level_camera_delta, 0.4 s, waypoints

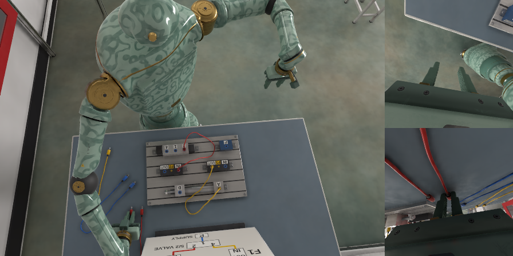R -253 1084 -22, -2 76 65, -100 0 -3, 12. L 372 884 524, 1 100 -1, -99 0 -15, 46. Base. Camera 1904, 2 94 34, 100 -2 0

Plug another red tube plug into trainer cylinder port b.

R540412519481482459488 L500500500 B500500500
